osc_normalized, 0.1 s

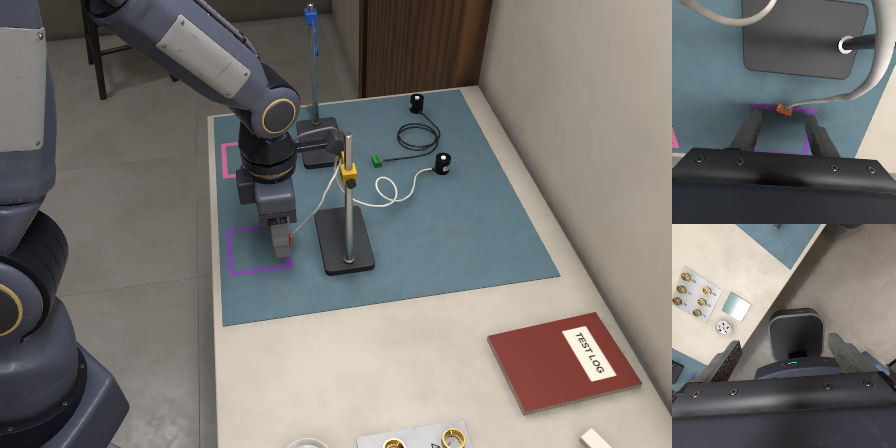R 440 74 1105, 0 0 -100, 0 -100 0, 110. L 127 515 830, -1 0 -100, 76 -65 -1, 55. Camera 568 126 1452, -45 52 -72, 77 64 -2

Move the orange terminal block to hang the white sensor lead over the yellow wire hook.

[0.000, 0.000, 0.000, 0.000, 0.000, 0.000, -1.00, -0.018, -0.018, 0.121, 0.000, 0.000, 0.000, 0.01]
